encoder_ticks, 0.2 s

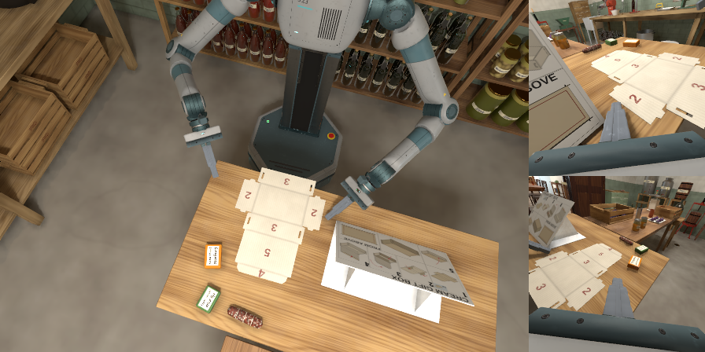R joints 14 43 -22 117 -134 50 3, 641 -229 151, 69 48 -54, 56 -83 -2, 0. L joints 16 45 -40 99 -124 27 -13, 640 218 17, 64 -54 -54, -65 -76 0, 0. Torso joints 800. Base. Camera 1125 65 1305, -41 -9 -91, -26 97 2
2212,2538,1793,3377,527,2617,2077,0,2234,2557,1595,3174,633,2354,1898,0,800,0,0,2048

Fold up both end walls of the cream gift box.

2220,2491,1728,3329,508,2582,2023,0,2235,2556,1594,3173,633,2357,1899,0,800,0,0,2048
